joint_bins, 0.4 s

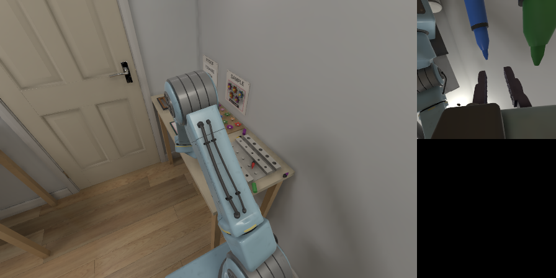R joints -7 38 -9 119 -71 108 -53, 361 -120 142, -73 -62 -29, 65 -76 0, 28. Torso joints 491. Camera 15 147 663, 67 -34 -66, -45 -89 0

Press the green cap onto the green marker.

172 115 132 123 194 80 153 101 128
